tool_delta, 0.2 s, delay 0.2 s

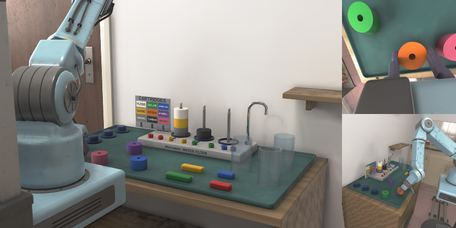R -311 402 1341, 25 87 43, 86 1 -51, 49. Base. Camera 445, 0 22 98, 100 0 0

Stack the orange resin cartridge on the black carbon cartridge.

R562537467500500500477 B500500500
